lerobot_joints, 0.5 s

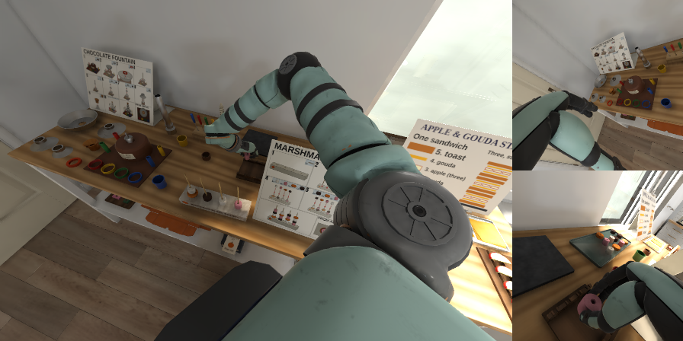R joints 99 49 -126 87 -120 96 -21, 499 -358 91, 26 -20 -94, -60 -80 0, 18, tips 13 23 104, 18 54 106, 3 54 105. L joints 136 74 -81 112 135 -107 103, 415 146 519, 0 0 -100, -100 0 0, 81, tips 13 10 103, 18 -89 104, 3 -90 105. Torso joints 265. Base. Head -39 47. Camera 108 -50 606, 46 -43 -78, -62 -78 7
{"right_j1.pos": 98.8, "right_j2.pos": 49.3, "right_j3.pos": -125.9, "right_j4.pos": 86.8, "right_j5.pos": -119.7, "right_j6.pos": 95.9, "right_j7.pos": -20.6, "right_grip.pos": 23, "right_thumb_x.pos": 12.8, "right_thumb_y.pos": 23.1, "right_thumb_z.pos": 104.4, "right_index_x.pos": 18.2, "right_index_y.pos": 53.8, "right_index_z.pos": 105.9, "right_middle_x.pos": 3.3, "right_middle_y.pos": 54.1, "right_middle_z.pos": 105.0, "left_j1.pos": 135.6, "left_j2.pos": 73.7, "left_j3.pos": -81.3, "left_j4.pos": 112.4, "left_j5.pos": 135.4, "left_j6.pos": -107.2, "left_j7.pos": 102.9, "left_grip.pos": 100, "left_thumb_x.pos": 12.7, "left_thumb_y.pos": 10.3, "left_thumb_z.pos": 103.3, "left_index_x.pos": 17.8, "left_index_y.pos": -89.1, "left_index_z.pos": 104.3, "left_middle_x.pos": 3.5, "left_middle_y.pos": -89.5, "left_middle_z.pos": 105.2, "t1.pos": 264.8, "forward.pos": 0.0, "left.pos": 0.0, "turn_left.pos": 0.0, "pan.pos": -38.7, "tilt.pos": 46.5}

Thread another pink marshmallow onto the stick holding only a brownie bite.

{"right_j1.pos": 104.8, "right_j2.pos": 43.7, "right_j3.pos": -125.7, "right_j4.pos": 98.0, "right_j5.pos": -126.4, "right_j6.pos": 93.7, "right_j7.pos": -20.5, "right_grip.pos": 4, "right_thumb_x.pos": 13.8, "right_thumb_y.pos": 29.1, "right_thumb_z.pos": 103.4, "right_index_x.pos": 17.8, "right_index_y.pos": 48.8, "right_index_z.pos": 104.9, "right_middle_x.pos": 3.3, "right_middle_y.pos": 54.3, "right_middle_z.pos": 105.4, "left_j1.pos": 135.6, "left_j2.pos": 73.7, "left_j3.pos": -81.3, "left_j4.pos": 112.5, "left_j5.pos": 135.4, "left_j6.pos": -107.2, "left_j7.pos": 102.9, "left_grip.pos": 100, "left_thumb_x.pos": 12.7, "left_thumb_y.pos": 10.3, "left_thumb_z.pos": 103.3, "left_index_x.pos": 17.8, "left_index_y.pos": -89.1, "left_index_z.pos": 104.3, "left_middle_x.pos": 3.5, "left_middle_y.pos": -89.5, "left_middle_z.pos": 105.2, "t1.pos": 264.8, "forward.pos": -0.1, "left.pos": -0.2, "turn_left.pos": 0.0, "pan.pos": -38.8, "tilt.pos": 46.5}
